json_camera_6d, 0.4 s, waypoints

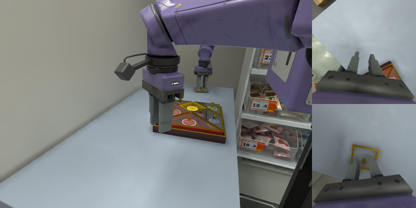R 279 -109 1067, -1 92 40, -96 10 -26, 30. L 10 43 406, -2 92 40, -48 -36 80, 30. Base. Camera 355, 1 -92 -40
{"right": {"position": [0.279, -0.109, 1.067], "rotation": [0.274, 0.388, -0.880, -0.962, 0.100, -0.256], "gripper": 0.030}, "left": {"position": [0.010, 0.043, 0.406], "rotation": [-0.877, 0.178, -0.447, -0.481, -0.360, 0.800], "gripper": 0.030}, "base": [0.000, 0.000, 0.000]}

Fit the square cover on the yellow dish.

{"right": {"position": [0.279, -0.104, 1.069], "rotation": [0.274, 0.389, -0.880, -0.962, 0.089, -0.259], "gripper": 0.000}, "left": {"position": [0.010, 0.043, 0.405], "rotation": [-0.877, 0.178, -0.447, -0.481, -0.360, 0.800], "gripper": 0.030}, "base": [0.000, 0.000, 0.000]}
